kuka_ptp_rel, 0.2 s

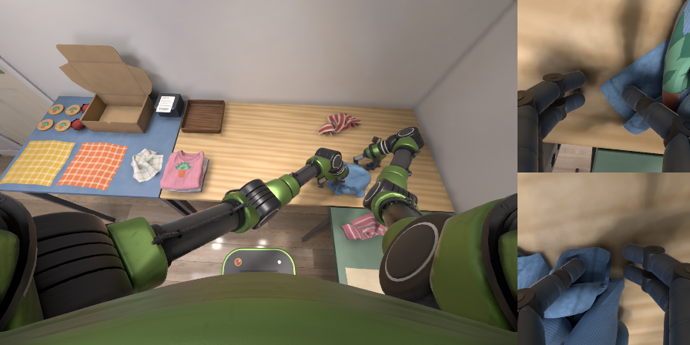R joints 37 34 50 36 -102 65, 556 -506 24, 0 0 -100, -18 -98 0, 36, tips 0 -27 145, 12 26 146, -12 26 147. L joints -51 42 36 32 -49 126, 461 -322 19, 0 0 -100, 0 -100 0, 36, tips 0 27 145, 12 -26 146, -12 -26 146. Torso joints 667. Base. Head 0 63. Camera 98 -4 852, 45 0 -89, 0 -100 0

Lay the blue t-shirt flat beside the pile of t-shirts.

R: PTP_REL {A1 -0.01, A2 0.15, A3 -0.55, A4 -0.05, A5 0.32, A6 -0.23}
L: PTP_REL {A1 0.01, A2 0.39, A3 -1.08, A4 0.33, A5 0.57, A6 -0.50}
L: GRIP(35.6)
